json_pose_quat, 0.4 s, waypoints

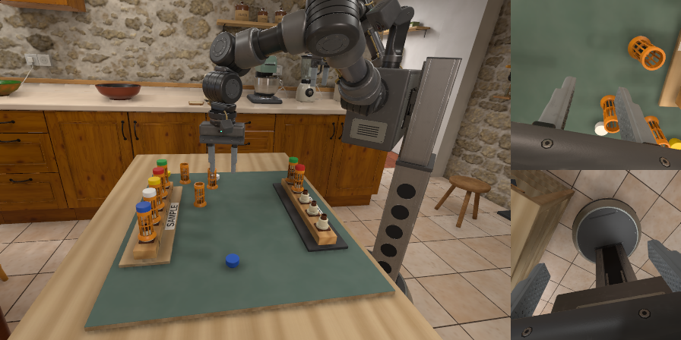R 317 15 1144, 0 0 -100, 0 -100 0, 110. L 291 663 950, -1 0 -100, 82 57 -1, 45. Base. Camera -153 1160 1222, 52 -76 -38, -82 -58 5
{"right": {"position": [0.317, 0.015, 1.144], "rotation": [0.000, 1.000, -0.001, 0.000], "gripper": 0.110}, "left": {"position": [0.291, 0.663, 0.950], "rotation": [0.002, -0.462, -0.887, 0.002], "gripper": 0.045}, "base": [0.000, 0.000, 0.000]}

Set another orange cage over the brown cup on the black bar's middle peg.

{"left": {"position": [0.446, 0.662, 0.938], "rotation": [0.000, -0.463, -0.886, 0.000]}}
